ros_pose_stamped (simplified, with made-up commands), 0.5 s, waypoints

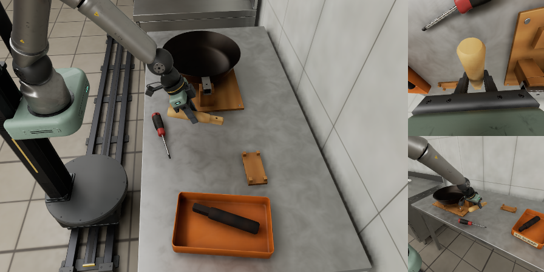R 563 -179 83, 42 -14 -90, 12 99 -9, 32. Base. Camera 519 -885 801, 7 65 -76, 99 -10 0
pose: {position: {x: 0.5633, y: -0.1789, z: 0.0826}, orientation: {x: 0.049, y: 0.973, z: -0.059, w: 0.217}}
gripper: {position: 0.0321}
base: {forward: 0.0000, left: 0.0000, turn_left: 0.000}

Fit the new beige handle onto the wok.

pose: {position: {x: 0.5648, y: -0.2176, z: 0.1054}, orientation: {x: -0.239, y: 0.958, z: 0.036, w: 0.155}}
gripper: {position: 0.0002}
base: {forward: 0.0000, left: 0.0002, turn_left: 0.000}
